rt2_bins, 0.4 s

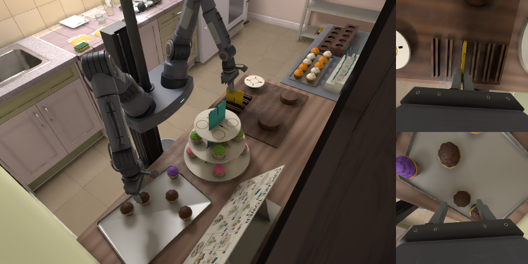R 402 -488 91, 3 2 -100, 50 -87 0, 69. L 384 247 106, 18 0 -98, 2 -100 0, 4. Base. Camera 920 -751 988, -42 53 -73, 81 58 -4

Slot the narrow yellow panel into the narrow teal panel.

0 128 128 128 128 128 128 94 138 97 184 130 128 125 255 128 128 128
